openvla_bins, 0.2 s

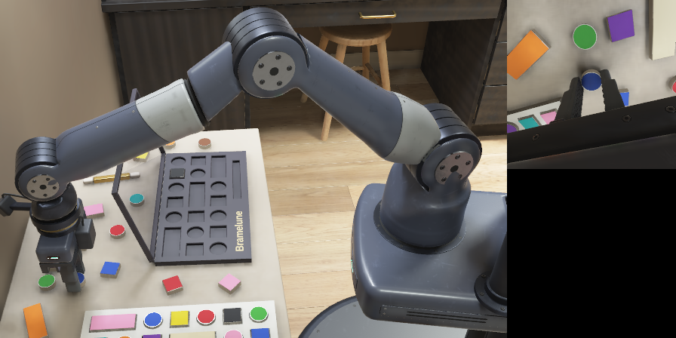R -284 171 977, 1 76 65, -4 -65 76, 26. Base. Camera 781, -1 -77 -64

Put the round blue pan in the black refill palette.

137 126 112 128 128 128 49 128 128 128
